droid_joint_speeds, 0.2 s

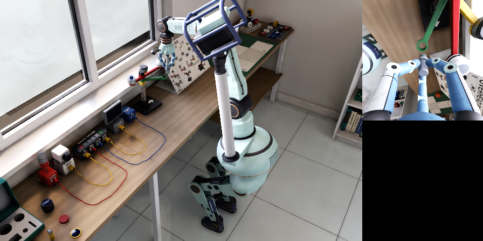R joints 5 3 87 0 78 45, 440 -38 275, 0 -1 -100, 64 -77 1, 15, tips 0 -14 146, 13 8 147, -14 8 146. Torso joints 145. Base. Camera -617 1392 1309, 43 -64 -63, -83 -56 0

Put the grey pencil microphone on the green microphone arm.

[-0.09, 0.01, 0.00, -0.02, -0.01, 0.09, 1.00, 0.000, 0.000, 0.000, 0.000, 0.000, 0.000, 0.000, 0.000, 0.000, 0.000, 0.000, 0.000, 0.00]
